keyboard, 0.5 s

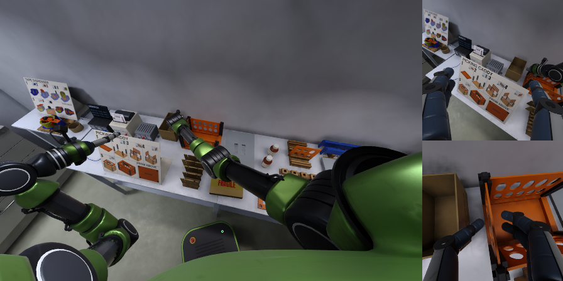R -189 740 654, 30 81 50, 94 -15 -32, 30, tips 0 -24 145, 12 23 147, -12 23 147. L -441 433 320, -20 54 82, 97 0 24, 126, tips 0 75 145, 12 -74 147, -12 -74 147. Base. Camera 899, 0 81 58, 100 0 0

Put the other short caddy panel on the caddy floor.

R> d78 r44 s15 e8
